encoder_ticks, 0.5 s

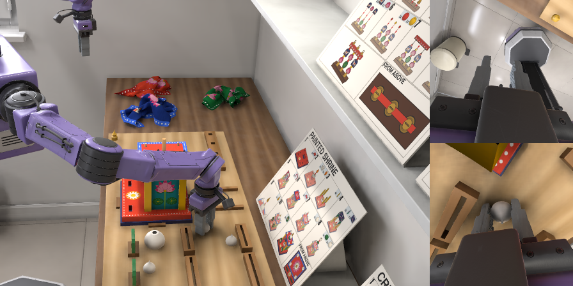R joints 94 80 66 90 -66 -82 -77, 460 -507 29, 0 0 -100, 94 34 0, 30. L joints 155 59 40 114 -27 -107 65, 432 287 299, 0 0 -100, -17 -99 0, 32. Torso joints 769. Base. Camera -248 -1518 1012, 51 71 -50, 83 -55 6
3112,2962,2795,3069,1298,1119,1168,30,3809,2722,2503,3347,1745,833,2785,32,769,0,0,2048

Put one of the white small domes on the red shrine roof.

3231,3008,2841,3118,1386,906,1257,1,3809,2722,2503,3347,1745,833,2785,32,769,0,0,2048
